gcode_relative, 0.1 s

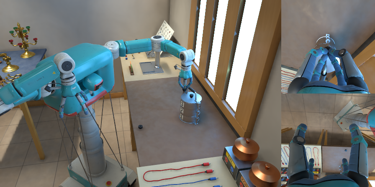R 313 -301 1162, 0 0 -100, 0 100 0, 126, tips 0 -73 123, 72 0 123, 0 72 123, -72 0 123. L 530 396 978, 1 0 -100, -45 89 0, 7, tips 0 10 123, 10 0 123, 0 -10 123, -11 0 123. Base. Camera 1040 -822 1761, -49 69 -54, 83 56 -3

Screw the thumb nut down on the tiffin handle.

T2 G91 G1 X0.3 Y0.2 Z-0.1 A0.0 B0.2 C-12.6 S7.3
